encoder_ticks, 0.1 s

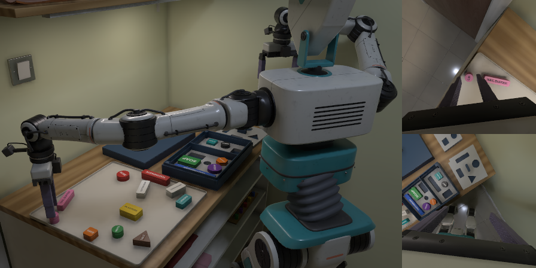R joints 124 24 -91 101 -57 96 -101, 367 -61 1094, 0 0 -100, 0 -100 0, 128. L joints 85 106 -95 56 97 -82 -145, 160 787 854, 0 0 -100, 100 -8 0, 47. Torso joints 322. Base. Camera -824 678 1523, 85 -31 -42, -33 -94 2
3455,2321,1015,3196,1397,3146,896,128,3013,3251,964,2685,3150,1111,402,47,322,0,0,2048

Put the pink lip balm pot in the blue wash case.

3455,2320,1015,3196,1397,3146,896,128,3013,3252,958,2689,3152,1117,402,47,322,0,0,2048
